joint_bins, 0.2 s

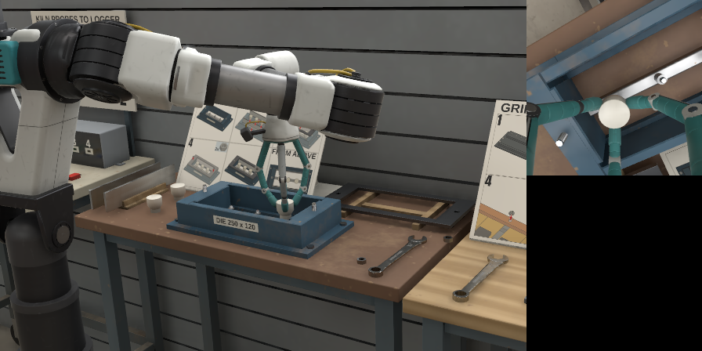R joints 59 62 -68 126 74 -93 35, 472 -261 920, 0 -1 -100, 90 44 -1, 32, tips 0 -23 199, 20 11 199, -18 12 199. Torso joints 412. Base. Camera -872 -963 1467, 83 47 -30, 47 -88 -6

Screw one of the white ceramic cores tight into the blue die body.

122 127 134 129 125 126 207 26 128 128 128 128 128 128 128 128 128 128 128 128 128
